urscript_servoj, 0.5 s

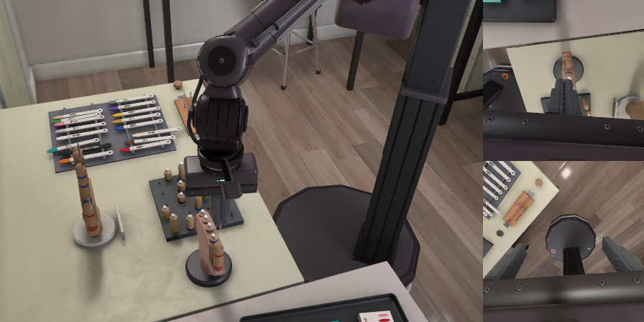R joints 155 -5 -135 97 -28 59 -161, 442 37 1143, 0 0 -100, 0 -100 0, 110. L joints 21 129 -72 92 -44 35 14, 158 696 972, 0 0 -100, 88 48 0, 0. Torso joints 738. Base. Camera -82 1253 1626, 26 -71 -66, -93 -37 3
servoj([2.7138, -0.0810, -2.3619, 1.6919, -0.4835, 1.0312, -2.8133]) # right
rq_move(0) # right
servoj([0.3715, 2.2513, -1.2627, 1.5972, -0.7597, 0.6031, 0.2412]) # left
rq_move(254) # left
set_torso([0.738])
set_base([0.000, 0.000, 0.0000])

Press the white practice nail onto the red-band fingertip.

servoj([0.3982, 2.2028, -1.2874, 1.5090, -0.7955, 0.6186, 0.3743]) # left
rq_move(255) # left
set_base([0.000, 0.000, 0.0002])
